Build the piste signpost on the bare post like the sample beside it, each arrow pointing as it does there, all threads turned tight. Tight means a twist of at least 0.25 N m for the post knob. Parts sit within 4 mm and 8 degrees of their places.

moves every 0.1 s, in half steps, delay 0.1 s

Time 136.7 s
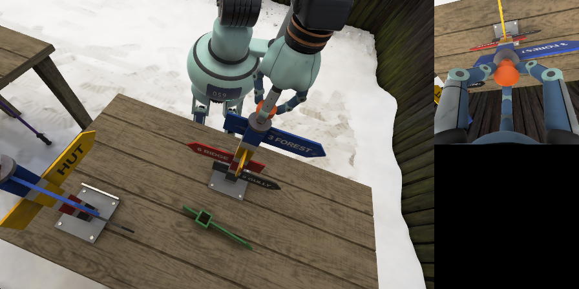C559 R537576319500600502533502406035t500474646i523512646m479513646e529485399

R502498499500610500500t500523489i471485483m528482482
R502498499501610502500
R502498499501610502500m528482481
R502498499498610501500
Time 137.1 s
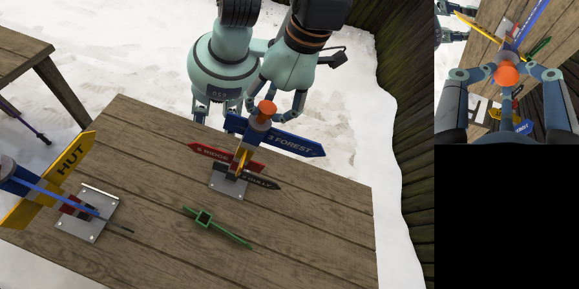C559 R537576319500600502462502408035t500474646i523513646m479513646e529485399

R501498497498608501500
R501498497501608502500
R501498497501608502500
R501498497500608500500
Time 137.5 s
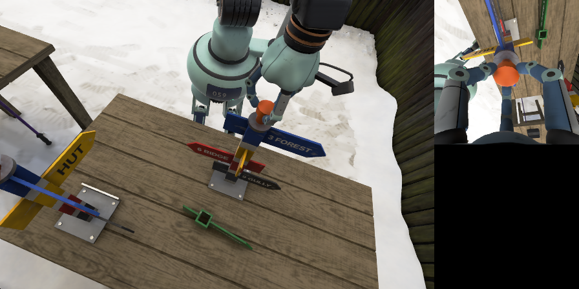C559 R537576319500600502406501466035t500474646i522513646m479512646e529485399

R501498497500610500500
R501498497501610502500
R501498497501608502500
R501498497499608503500
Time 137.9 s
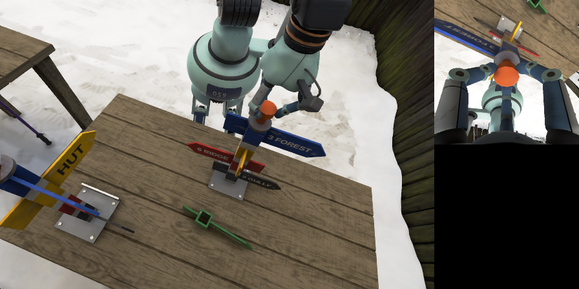C559 R537576319501600502411500546035t500474646i522513646m478513646e529485399

R499498498499598503500m529481480
R498498496500580500500
R498498496500546500500
hold
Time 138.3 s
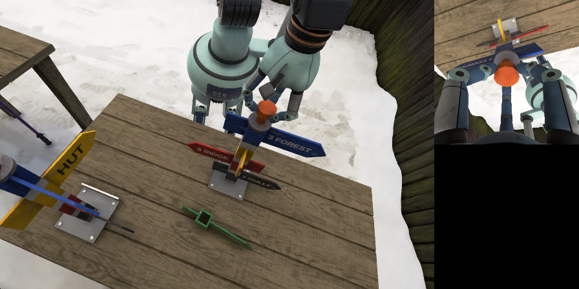C559 R537576319501600502463499593035t500474646i522514646m478513646e529485400

Rt500523489m530480480
hold
R500500500500500500500
hold
R499500498
hold
R500500500
hold
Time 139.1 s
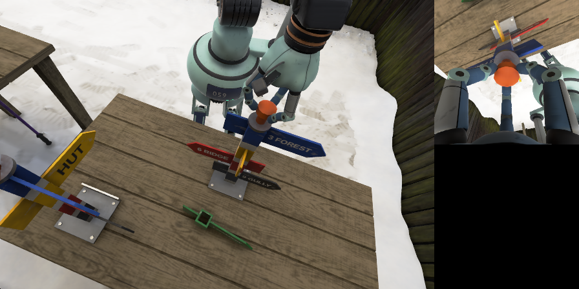C559 R538576319500600501470499595035t500474646i522513646m478512646e528485400

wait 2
Rm529481481
R499500498t500511496i486492494m515490493
R498498496500498500500t500499500i500500501m500500501
Rt500498500i502501500m498501500
R499500498500492500500t500496500i504502500m497502500
R499500498500466500500t500494500i505502499m495503499
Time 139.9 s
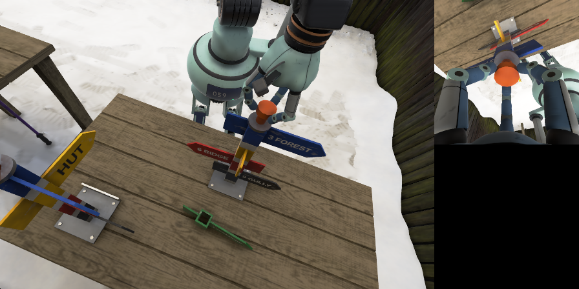C559 R537576319500600501469499595039t500472646i523515647m476514647e529485400

R500500500500438500500i505502500m495503499
R500500500500416500500i503501500
R500500500499400498500m499501500
R500500500499394498500
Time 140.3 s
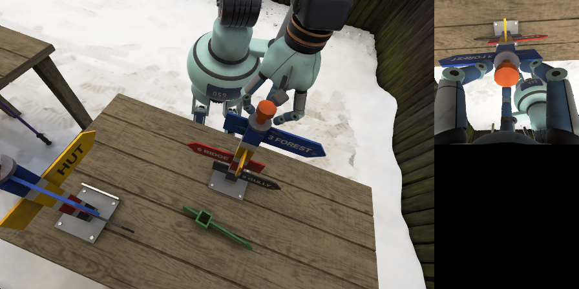C559 R537576319500600502432499573051t500467646i528517646m471517646e529485399

R500500500500392500500
R500500500500392500500
R500500500501396497500
R500500500501394497500
